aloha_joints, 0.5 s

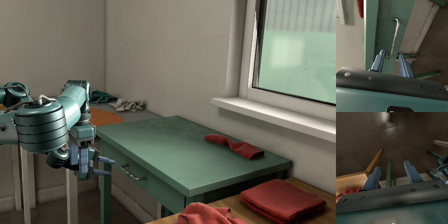R joints 100 51 -94 112 -82 91 -119, 419 -204 900, 0 1 -100, 1 100 1, 60. L joints 83 8 -123 82 9 -68 30, 623 22 766, 93 1 -37, -37 0 -93, 35. Torso joints 287. Base. Camera 84 -1106 1291, 56 79 -24, 82 -57 4
[1.454, 0.140, -2.152, 1.438, 0.163, -1.188, 0.517, 0.32, 1.751, 0.892, -1.641, 1.958, -1.435, 1.590, -2.070, 0.55, 0.287, 0.000, 0.000, 0.000]

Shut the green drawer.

[1.657, 0.370, -2.095, 1.857, 0.488, -1.226, 0.360, 0.87, 1.753, 0.892, -1.643, 1.957, -1.433, 1.590, -2.071, 1.00, 0.286, 0.000, 0.000, 0.000]
